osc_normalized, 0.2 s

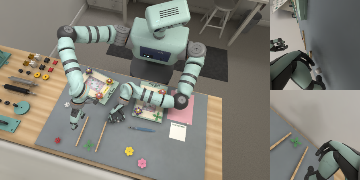R 643 -288 103, 0 0 -100, 99 -17 0, 21, tips 14 16 91, 14 63 91, 5 36 62. L 574 -112 17, 69 40 -61, -50 87 1, 19, tips 14 -18 91, 14 -61 91, 5 -37 62. Base. Camera 812 14 911, -46 -8 -88, -24 97 4

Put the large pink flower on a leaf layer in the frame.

[0.000, 0.000, 0.000, 0.000, 0.000, 0.000, 0.48, 0.000, 0.000, 0.000, 0.000, 0.000, 0.000, 0.000, 0.000, 0.000, -0.004, 0.002, 0.036, 0.000, 0.000, 0.000, 0.53, 0.000, 0.000, 0.000, 0.000, 0.000, 0.000, 0.000, 0.000, 0.000, 0.000, 0.000, 0.000]
